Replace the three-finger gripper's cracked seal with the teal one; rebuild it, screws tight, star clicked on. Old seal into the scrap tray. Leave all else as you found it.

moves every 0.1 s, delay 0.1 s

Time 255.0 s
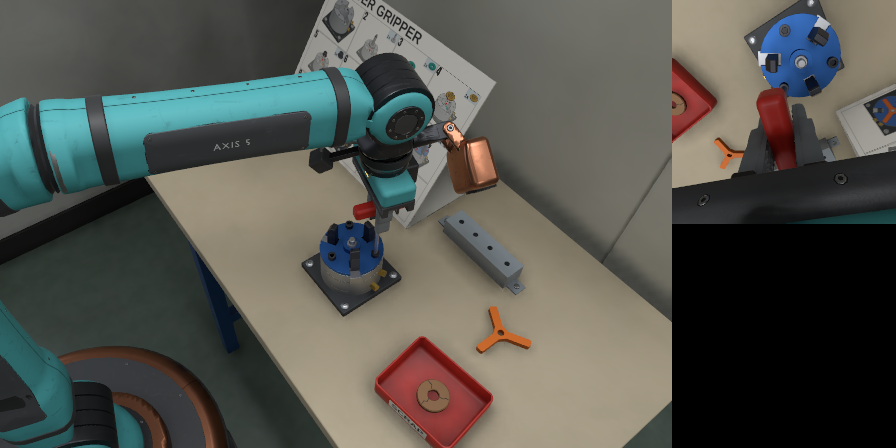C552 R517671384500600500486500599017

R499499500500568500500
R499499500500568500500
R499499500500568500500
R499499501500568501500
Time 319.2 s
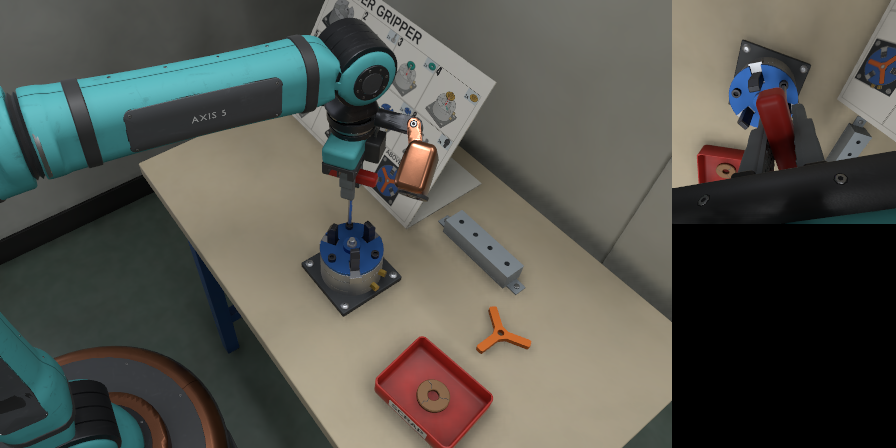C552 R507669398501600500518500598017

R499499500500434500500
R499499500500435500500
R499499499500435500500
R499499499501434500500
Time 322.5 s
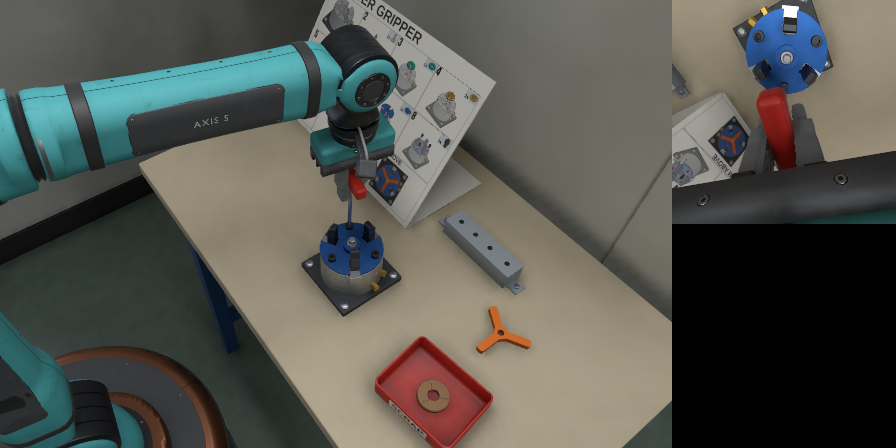C552 R507671398499600501402500480017

R499499500500568500500
R498499499500568499500
R498499500500568499500
R499499500500568500500
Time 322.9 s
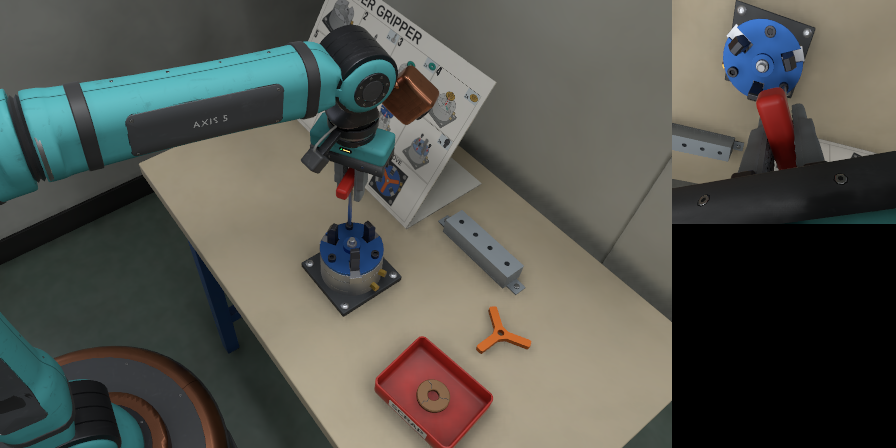C552 R507671398500600501419500559017

R499499500500568500500
R499499500500568500500
R499499500500568500500
R499499500500567500500
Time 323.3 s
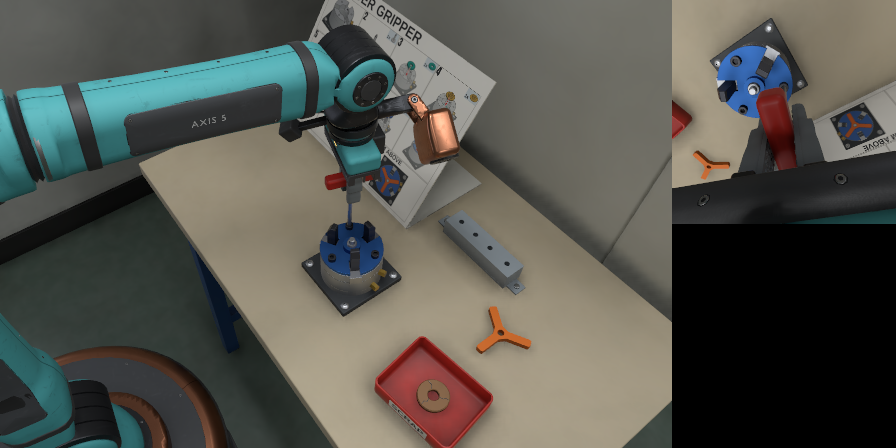C552 R507671398501600500489500599017

R499499500500567500500
R499499500500568500500
R499499500500568500500
R499499500500568501500
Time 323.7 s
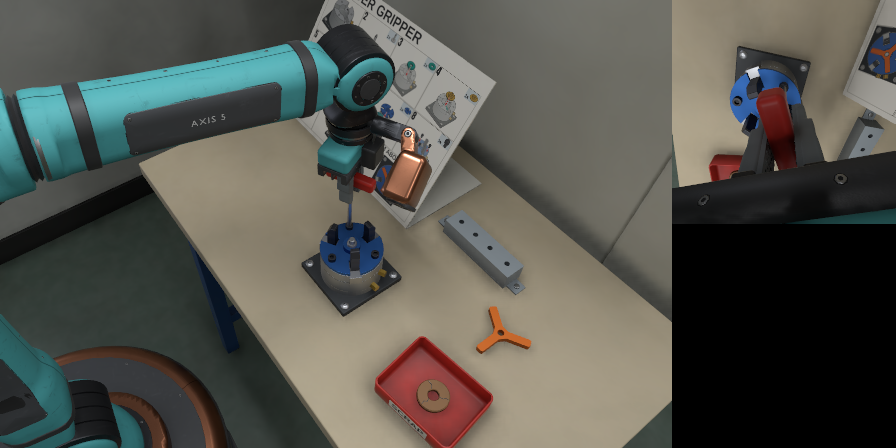C552 R507671398501600500566500575017

R499499500500568501500
R499499500500568501500
R499499500500568500500
R499499500501568500500
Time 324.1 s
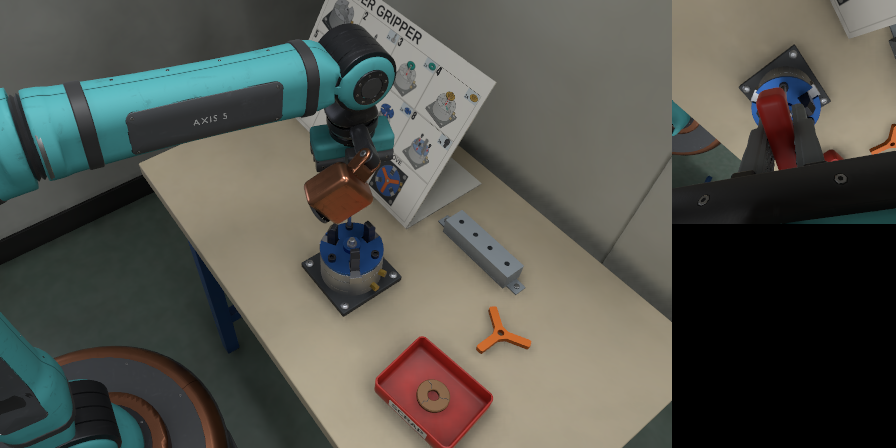C552 R507671398500600499600500502017

R499499500501566501500
R499497499501547501500
R499494500501520501500
R499492500501485500500
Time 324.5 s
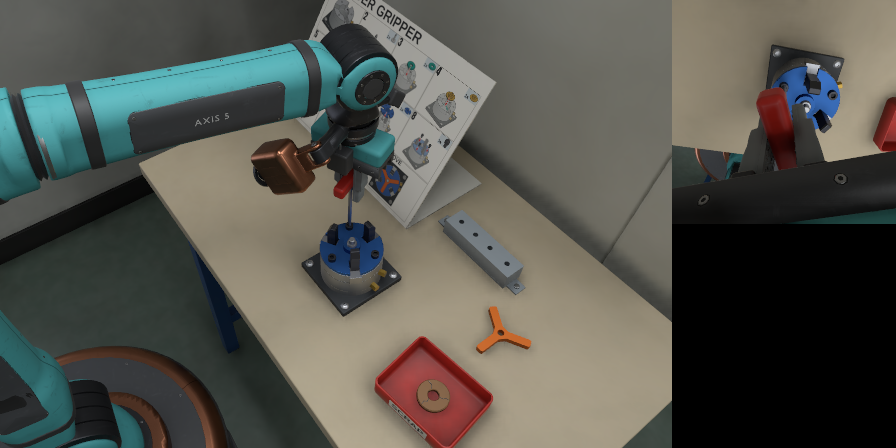C552 R507671398499600499583500445017

R499493500501458500500
R499496499500442500500
R499498499500437499500
R499499499500435499500
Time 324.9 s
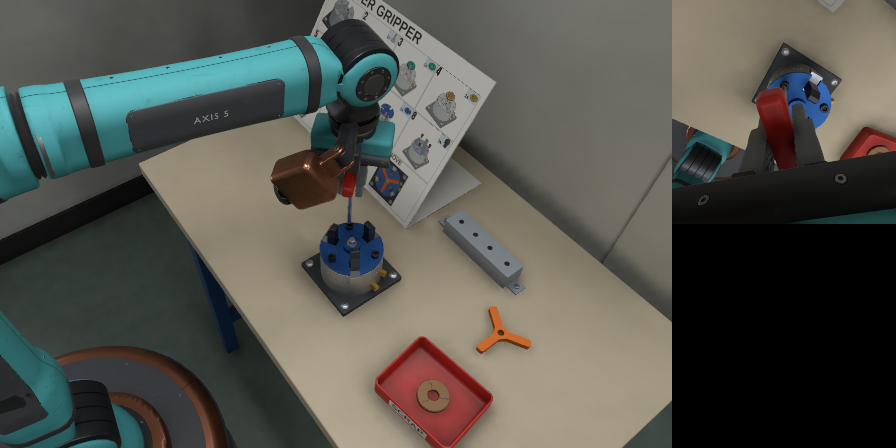C552 R507669398499600500600501501017

R499499500500434499500
R499499500500434499500
R499499500500434499500
R499499499500435499500
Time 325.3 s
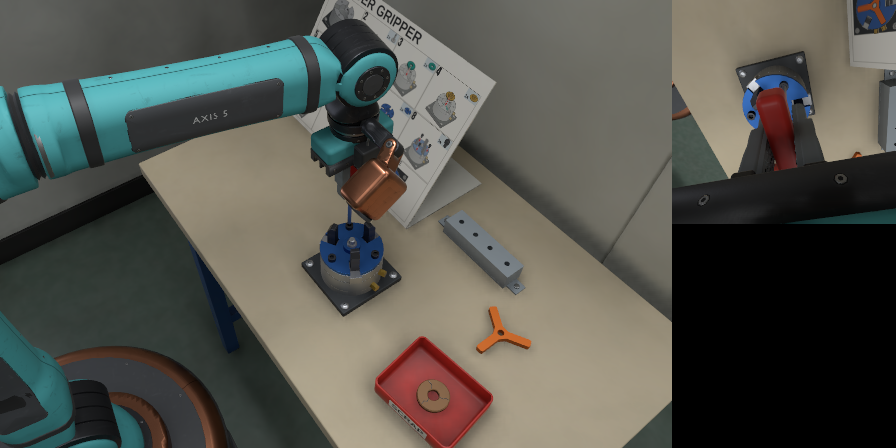C552 R507669398500600500569500573017

R499498499500434499500
R499498499500434499500
R499498500500434500500
R499499500500435500500
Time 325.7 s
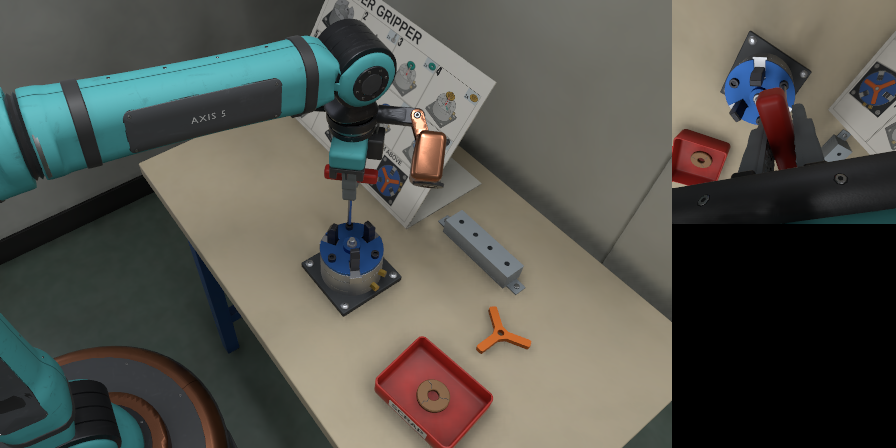C552 R507669398501600500495500600017

R499499500501435500500
R499499499501434500500
R499499499501434500500
R499499499500434500500
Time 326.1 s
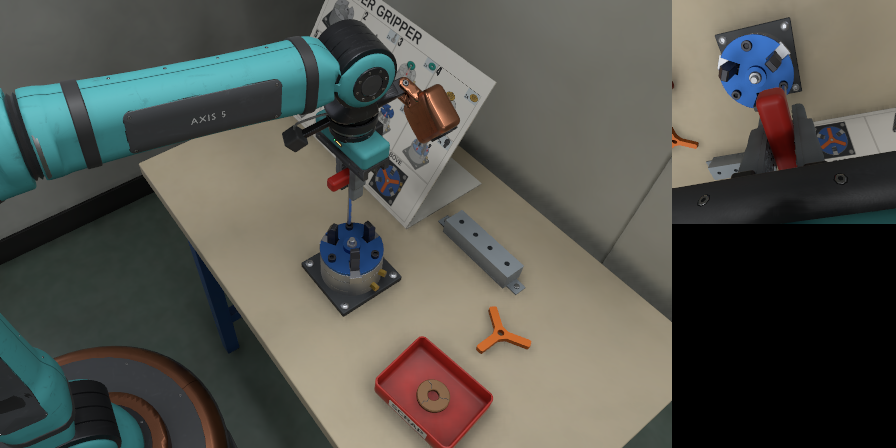C552 R507669398500600500425500566017

R499499500500434500500
R499498500500434500500
R499498500501434500500
R499499499501434500500
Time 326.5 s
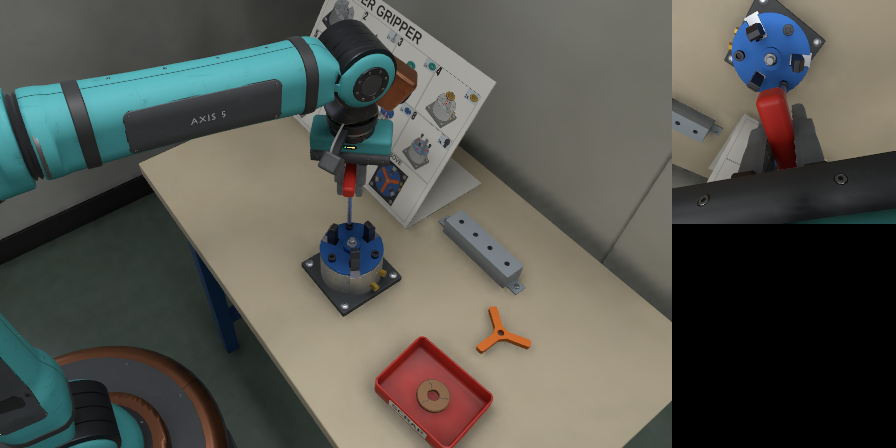C552 R507669398500600501400500491017

R499499499500435500500
R499499499500435500500
R500499500500434500500
R500499500500434500500
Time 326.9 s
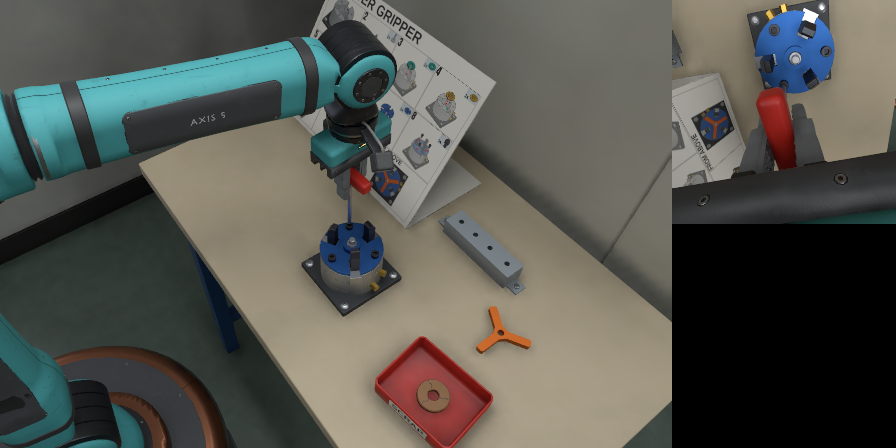C552 R506669398500600501437501422017

R500499499499434500500
R499498499499445500500
R499498499499465500500
hold
